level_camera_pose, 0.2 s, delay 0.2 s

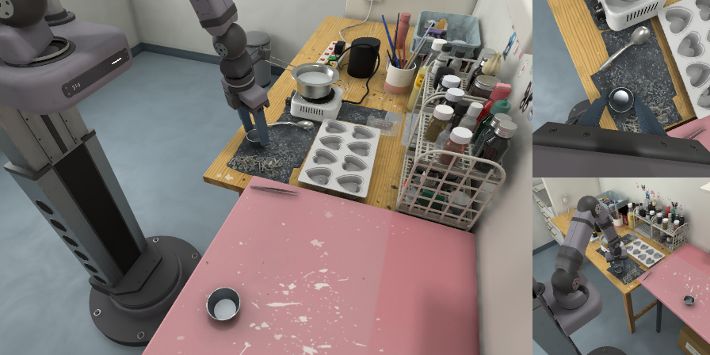R -33 542 713, 17 98 13, 61 1 -79, 62. Camera 581, -1 71 71, 100 1 0
R492635428517598513561501421062

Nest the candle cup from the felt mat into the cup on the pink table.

R492633428517598513561501421053
